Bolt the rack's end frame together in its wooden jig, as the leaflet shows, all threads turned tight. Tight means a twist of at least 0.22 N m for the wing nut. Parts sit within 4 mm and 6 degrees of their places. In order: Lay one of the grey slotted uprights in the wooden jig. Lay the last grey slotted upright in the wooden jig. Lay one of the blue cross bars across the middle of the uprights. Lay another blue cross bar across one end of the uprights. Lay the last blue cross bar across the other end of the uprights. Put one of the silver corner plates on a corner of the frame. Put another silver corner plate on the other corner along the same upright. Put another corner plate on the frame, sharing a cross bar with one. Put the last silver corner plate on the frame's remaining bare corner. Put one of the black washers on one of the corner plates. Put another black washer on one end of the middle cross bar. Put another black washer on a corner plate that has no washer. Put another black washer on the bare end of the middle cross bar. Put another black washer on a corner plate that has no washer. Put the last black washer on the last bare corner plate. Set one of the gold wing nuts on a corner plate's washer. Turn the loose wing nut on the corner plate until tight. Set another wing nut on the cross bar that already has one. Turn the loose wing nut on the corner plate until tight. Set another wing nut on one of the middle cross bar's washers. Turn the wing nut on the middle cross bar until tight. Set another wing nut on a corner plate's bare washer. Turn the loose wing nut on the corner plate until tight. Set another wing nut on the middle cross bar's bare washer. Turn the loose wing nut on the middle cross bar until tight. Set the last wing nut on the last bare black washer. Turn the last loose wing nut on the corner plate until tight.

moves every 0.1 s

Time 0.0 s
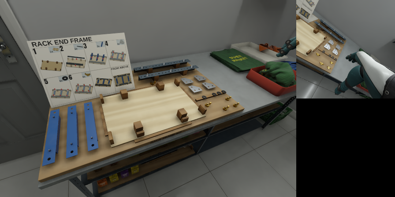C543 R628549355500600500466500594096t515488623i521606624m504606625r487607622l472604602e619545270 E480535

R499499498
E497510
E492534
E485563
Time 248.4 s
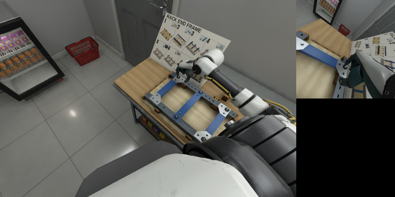C558 R548649380500600500438500578026t515518624i515576625m507543574r490540566l479539559e595600288 E474557

Rt500508500i500488500
Rt500509500i500488500
Rt500510500i501489500
Rt500510500i500494500 B498499500
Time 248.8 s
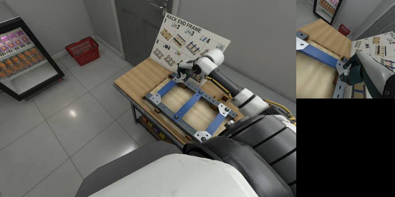C558 R548649380500600500438500578008t515529625i515562626m507543574r490540566l479539559e595600288 E474557

Rt500504500i500496500 B494497499
Rt500502500 B488494497
Rt500504498i501494498r500500499 B482491496
Rt500502500i500499500r500499500 B477488495
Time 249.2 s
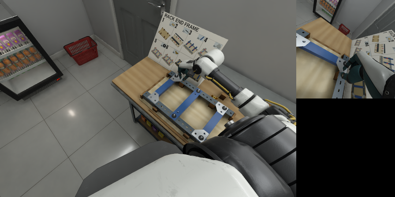C558 R549649379500600500438500578000t515535624i516557625m507543574r490540566l479539559e597600287 E474557

Ri500501500r500500501 B473486494
Rr500500501 B468483493
B464482492
B460480491
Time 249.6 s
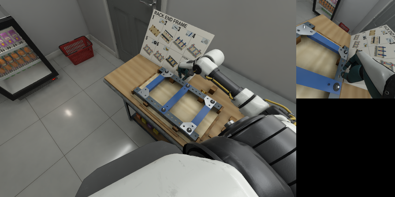C558 R549649380500600500438500578000t515536625i516557625m507543574r490540566l479539559e596600287 E474557

B458479490
B456477490
B455477490
B454476490
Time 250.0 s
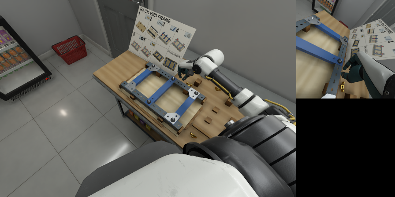C558 R548649380500600500438500578000t515536625i516557625m507543574r490540566l479539559e598600286 E474557

B453476490
B454477490
B456478490
B457478490
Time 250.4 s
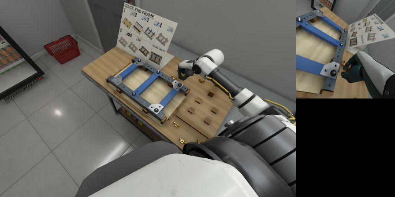C558 R548649380500600500438500578000t515536625i516557625m507543574r490540566l479539559e595600288 E474557

B460480491
B463481492
B467483493
B472485494
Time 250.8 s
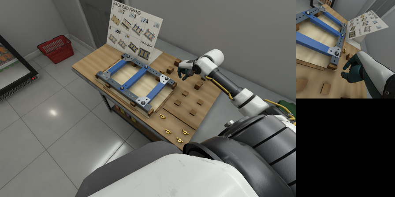C558 R548649380500600500438500578000t515536625i516557625m507543574r490540566l479539559e595600288 E474557

B477488495
B482491495
B486494497
R498499500 B492496498
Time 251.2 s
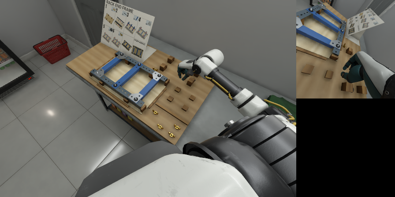C558 R548649380500600500438500578000t515536625i516557625m507543574r490540566l479539559e594600288 E474557

hold
hold
hold
hold
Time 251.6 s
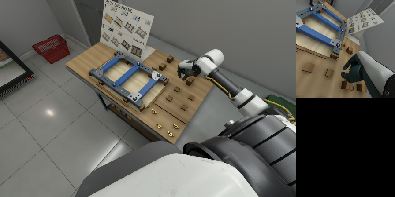C558 R548649380500600500438500578000t515536625i516557625m507543574r490540566l479539559e595600287 E474557

hold
hold
R510509506500497500500
R522518514500494500500
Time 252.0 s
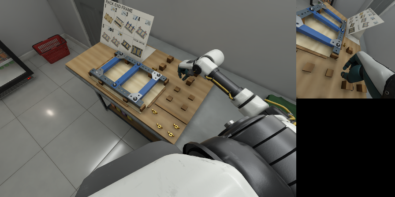C558 R548649380500600500438500578000t515536625i516557625m507543574r490540566l479539559e595600288 E474557

R538518524500490500500
R548510530500487500500
R548503530500487500500
R540502525500489500500
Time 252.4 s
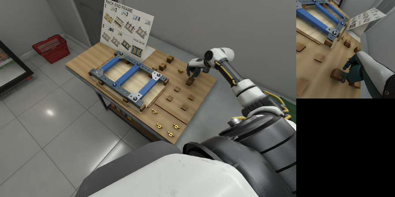C558 R564655390500600500427500569000t515536625i516557625m507543574r490540566l479539559e590598297 E474557

R524507514501492500500
R510514505
R501514499
R500507498
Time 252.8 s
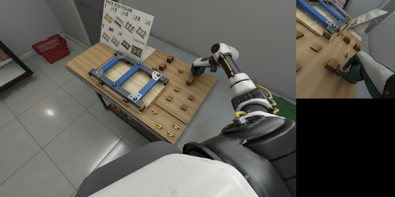C558 R573661395499600500421499561000t515536625i516557625m507543574r490540566l479539559e584598304 E474557

hold
hold
hold
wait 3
R500497498
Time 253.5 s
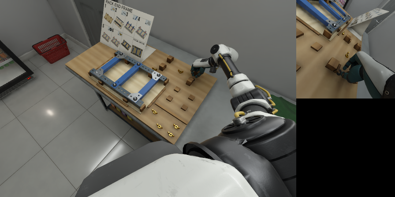C558 R573661395500600500421499562000t515536625i516557625m507543574r490540566l479539559e584598304 E474557

hold
hold
hold
R498502499
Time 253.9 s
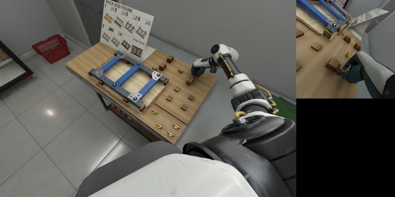C558 R573661395500600500421499562000t515536625i516557625m507543574r490540566l479539559e584598304 E474557

R498506499
R499510499
R500511498
R499511498
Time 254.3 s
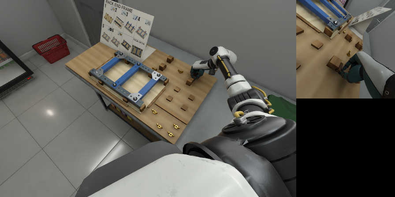C558 R573665395499600500421499562000t515536625i516557625m507543574r490540566l479539559e582599305 E474557

R499509498
R499504499
hold
hold
hold
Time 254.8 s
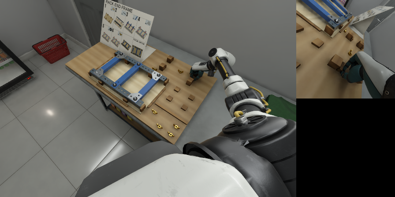C558 R573668395499600500421499562000t515536625i516557625m507543574r490540566l479539559e580600305 E474557

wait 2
R499499498
hold
Ri499501501
hold
R500500498
hold
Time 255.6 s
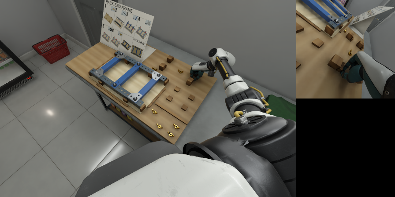C558 R573667395499600500421499562000t515536625i516557626m507543574r490540566l479539559e580600306 E474557

Ri499502500
R499499499
R501499497
R504499495
R507499493i500502500
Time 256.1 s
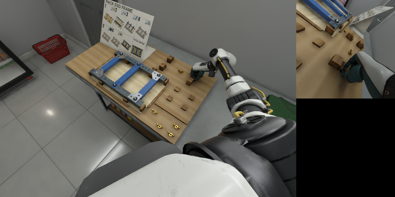C558 R574667394499600500421499562000t515536625i516559626m507543574r490540566l479539559e581600305 E474557

R507499493
R507499492
R507498492i500499500
R508499492
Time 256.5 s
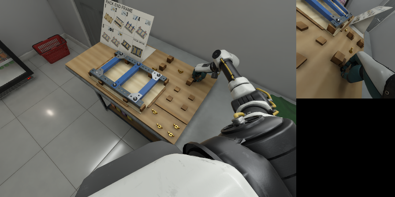C558 R577667391499600500421499562000t515536625i516559626m507543574r490540566l479539559e585599302 E474557

R508499493
R507499493
R507499492i500499500
R508499492i500498499
